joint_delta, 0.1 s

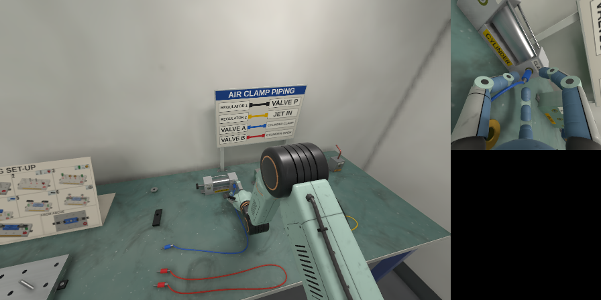R joints 0 43 118 0 -62 61, 629 -1 899, 95 0 -30, 15 -87 47, 35, tips 0 -21 146, 29 17 150, -19 11 146. Torso joints 260. Base. Head -13 33. Camera 60 189 1528, 81 -19 -55, -23 -97 0

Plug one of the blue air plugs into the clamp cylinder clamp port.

R503518505492451501492t500499500i490494497m500500500 B500500500
